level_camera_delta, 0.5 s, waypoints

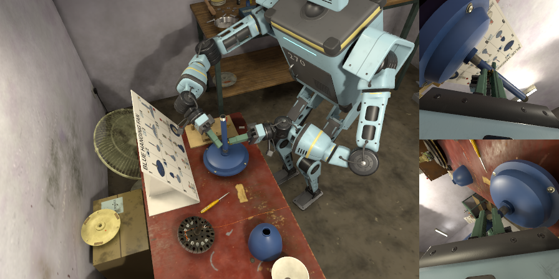R -42 852 752, 58 52 -63, -14 82 56, 14. L 8 853 764, -96 0 -27, 12 -88 -46, 11. Camera 1733, -7 74 67, 100 9 0

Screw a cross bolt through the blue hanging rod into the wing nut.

R500500500500500500486 L500500500369500464489
